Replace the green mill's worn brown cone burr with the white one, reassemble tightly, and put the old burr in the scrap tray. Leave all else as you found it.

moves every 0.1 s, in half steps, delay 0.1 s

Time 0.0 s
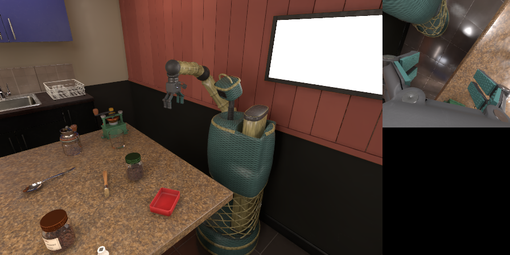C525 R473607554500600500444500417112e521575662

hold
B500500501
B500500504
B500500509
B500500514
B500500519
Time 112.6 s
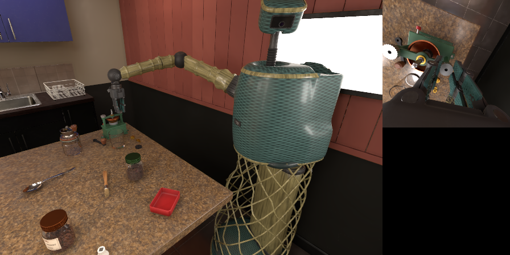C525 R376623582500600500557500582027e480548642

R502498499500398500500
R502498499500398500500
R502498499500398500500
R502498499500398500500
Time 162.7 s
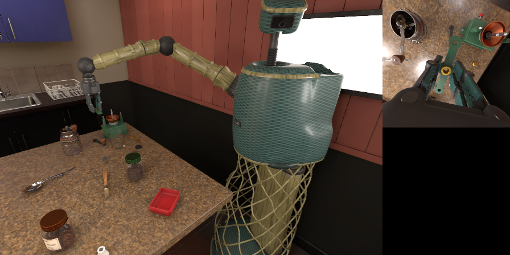C525 R362601527500600501573499568029e461522592

R494544430
R495574437
R499596464
R502602490
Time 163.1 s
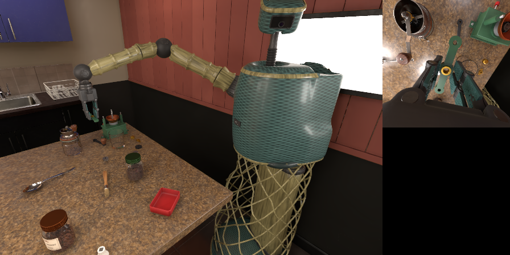C525 R361613514501600500574499567029e455527583

R499606506
R499608506
R502606499
R502600496501500502500
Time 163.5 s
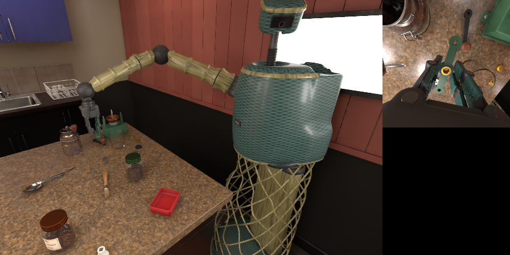C525 R361636515501600500574500567029e451538582

R503590497
R501576502
R500558503
R501544502
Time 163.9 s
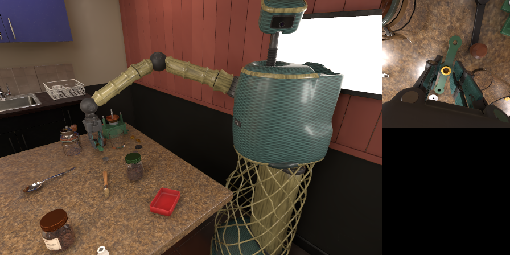C525 R361655514500600500574500567029e448546580

R502528499
R503512497
hold
hold
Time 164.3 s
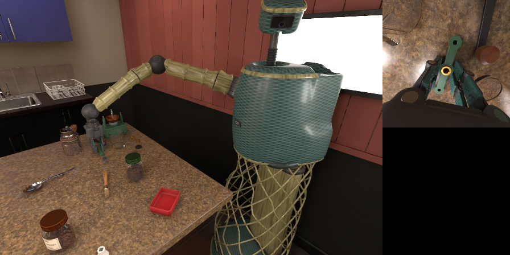C525 R361660514500600500574500567029e447548579

hold
R500502500500500500513
hold
hold
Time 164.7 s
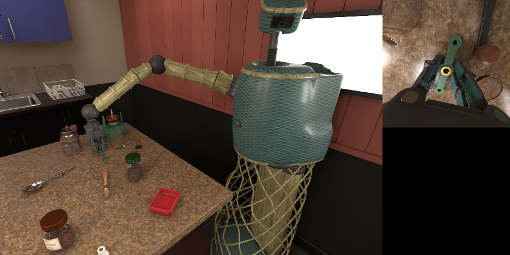C525 R361660514500600500574500567042e447548579

hold
R501488502
R502470499
R502444499
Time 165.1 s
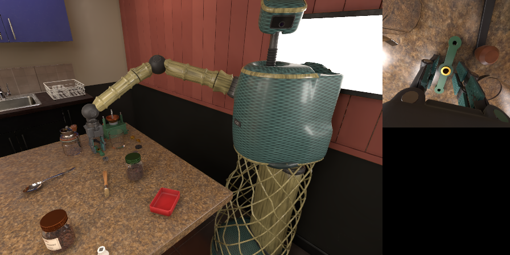C525 R361657514500600500574500567042e448547580

R502422499
R502404499
R503394497
R500390497
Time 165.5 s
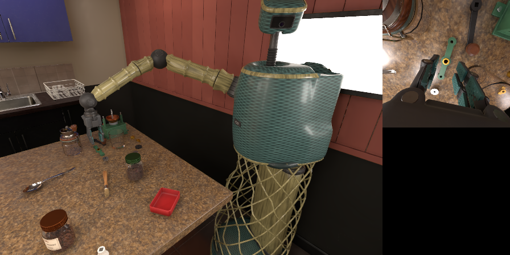C525 R361638514500600500574500567042e451537582

R500388497
R501390502
R503392510
R504402530500484500540
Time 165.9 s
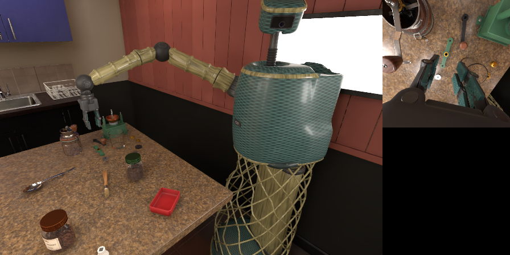C525 R361615515499600500574500567042e456527585

R505424560500452500540
R507454587502426499540e526494569
R509484603502418499531
R510502608502416499500
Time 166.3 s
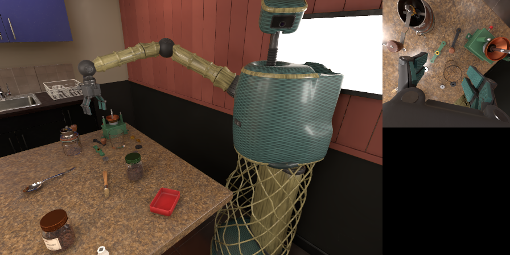C525 R362603532499600500536500593098e461525599

R510512608502416499500
R510510608500416500500
R512510606500416500500
R511516605500416500500
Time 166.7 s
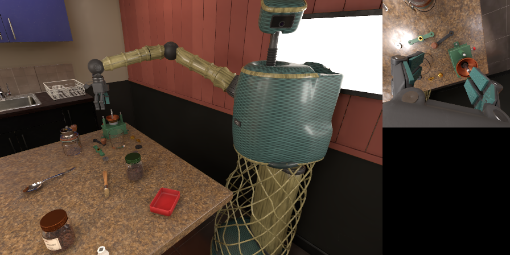C525 R364606556500600500473500596099e467532617

R510524600502416499500
R508546579502432499500
R504574540502466499500
R502588509
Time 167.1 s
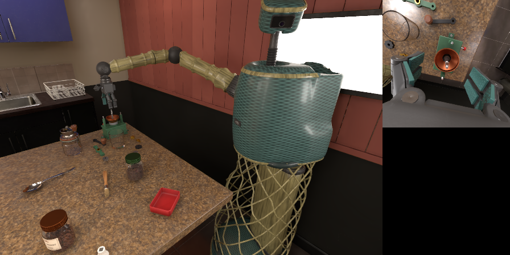C525 R366616573500600500433500574099e471540628

R499578496501500502500
R502560496
R504544499
R502528499500500500460
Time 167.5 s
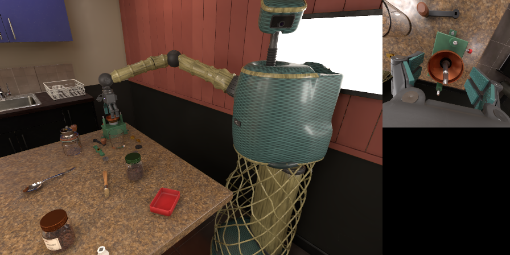C525 R366630572500600500433500574099e469545628

R500512497500500500460
R500502497500500500460
R502498499500500500490
R502498499500500500490
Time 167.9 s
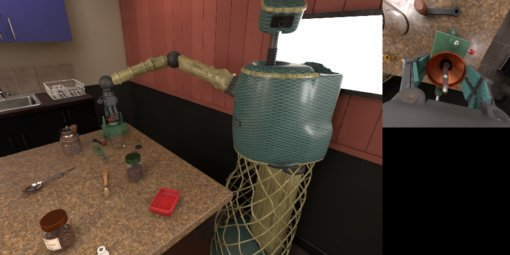C525 R365632572500600500433500574080e469546627

R502498499500500500490
hold
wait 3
R502476499
R502450499
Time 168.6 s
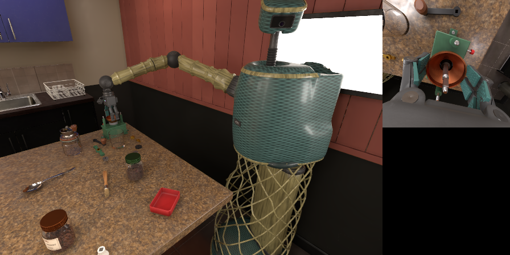C525 R365632572500600500433500574080e469545628

R502422499
R503404495
R507396487
R510406474
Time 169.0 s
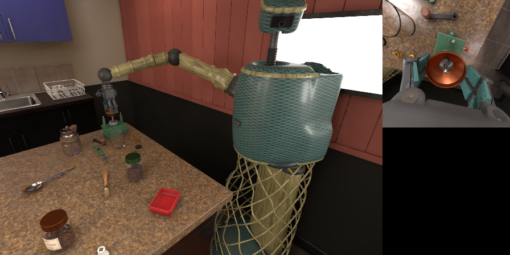C525 R366614572500600500433500574080e472538628

R523448443
R536490411
R545512397
R545514394
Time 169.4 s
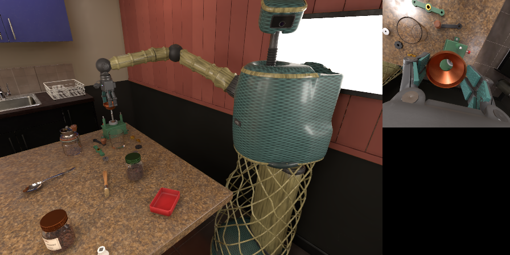C525 R371606558500600501433499574080e471533624

R546514395
R546514395
R545512397
R545512397
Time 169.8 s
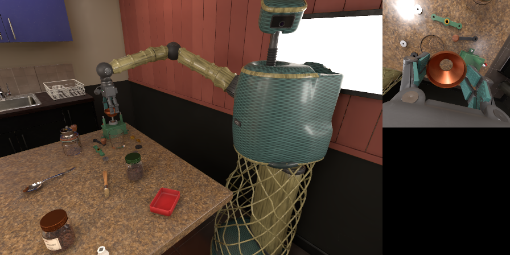C525 R381609536500600501433499574080e468530616

R545512397
R545514397
R543514398
R543518401
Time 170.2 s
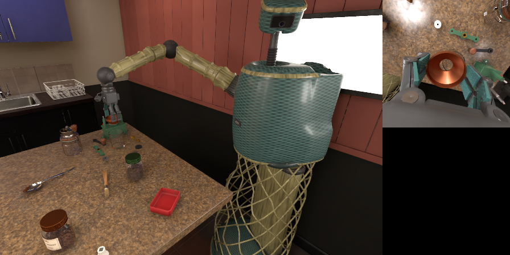C525 R391612514500600501433499574080e463526604

R539536406
R536558417
R526582443
R513600469
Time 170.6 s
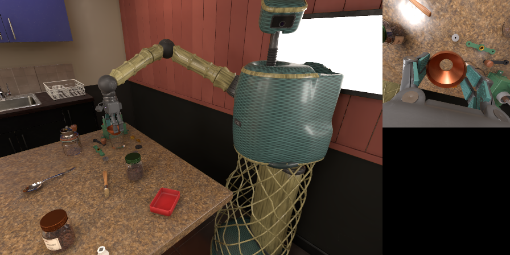C525 R399622495500600501433499574080e458528592

R504606489
R502604499
R500588503
R501570502
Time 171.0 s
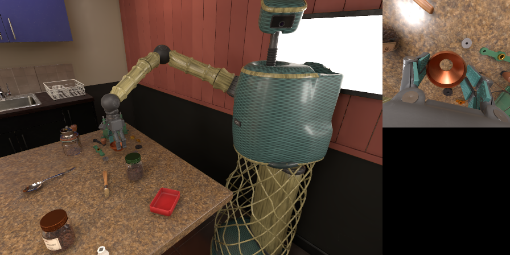C525 R400645493501600500433500574080e453537588

R500552500
R501538502
R500520500
hold
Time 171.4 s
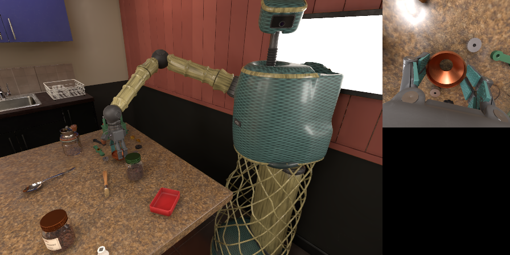C525 R400655493500600500433500574080e451541587

hold
R501504502500500500513
hold
hold
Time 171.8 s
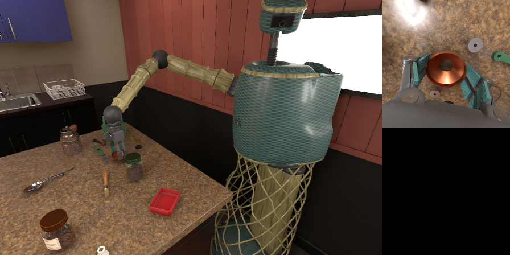C525 R400656493500600500433500574092e451541587

hold
R502486499
R500466497
R500440497500500500474
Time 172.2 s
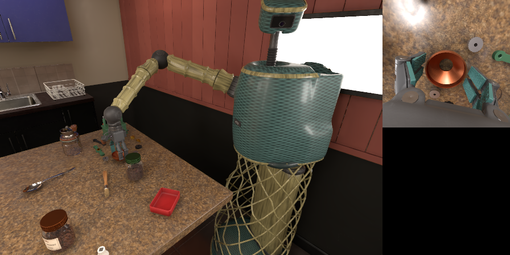C525 R400654493500600500433500574093e452540587

R502416499
R501398502
R501392504
R494394518
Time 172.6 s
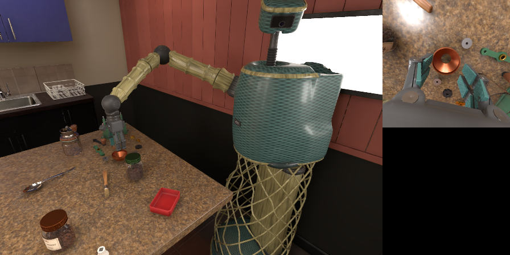C525 R400635493500600500433500574067e456531591

R482404541
R472426567e526490554
R463452587
R457474599
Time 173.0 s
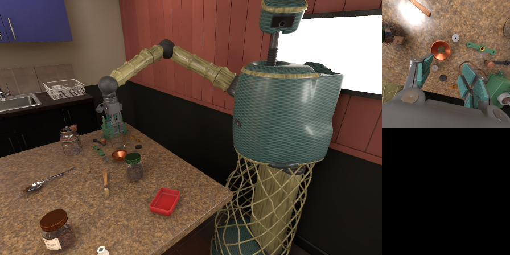C525 R396617504500600500433500574067e462528602

R456484601
R457486599
R460488600
R458488601
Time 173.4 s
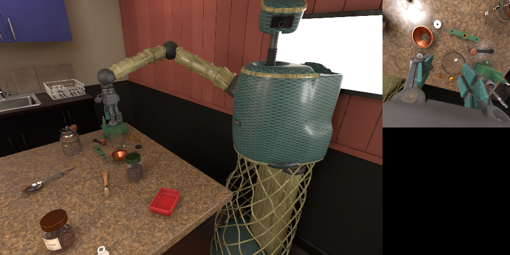C525 R386613525500600500433501574067e466531614

R457488602
R457488602
R457486599
R458486601
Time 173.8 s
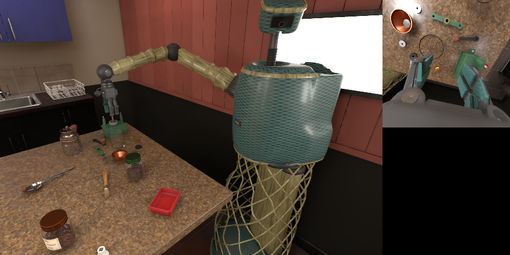C525 R376611548501600500433501574067e470534623

R458486601
R462504590
R470536571
R481568544
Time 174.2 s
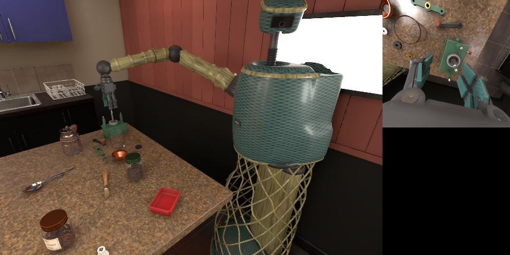C525 R367610568501600499433501574067e472538627

R493592516
R498594501
R502580496
R502558496
